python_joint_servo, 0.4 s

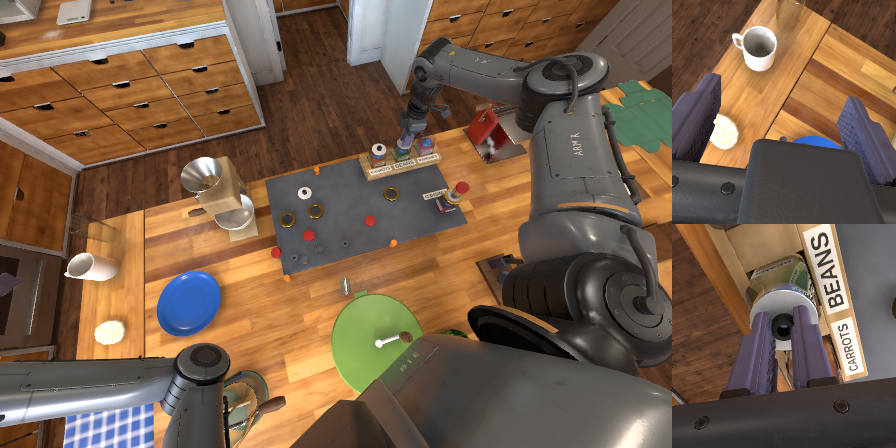R joints 93 61 -120 60 -67 14 35, 492 -600 1041, 0 0 -100, -83 55 0, 17. L joints 40 -3 33 107 0 -101 -33, 613 440 1283, 71 0 -70, 0 -100 0, 94. Torso joints 585. Base. Head -39 69. Camera 203 -36 1692, 28 -23 -93, -63 -77 0
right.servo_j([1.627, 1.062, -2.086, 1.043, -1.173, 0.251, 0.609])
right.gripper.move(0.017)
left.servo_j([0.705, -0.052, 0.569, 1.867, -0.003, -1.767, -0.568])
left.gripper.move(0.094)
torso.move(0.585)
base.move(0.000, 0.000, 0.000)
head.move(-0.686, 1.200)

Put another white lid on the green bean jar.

right.servo_j([1.629, 1.064, -2.086, 1.045, -1.175, 0.250, 0.609])
right.gripper.move(0.028)
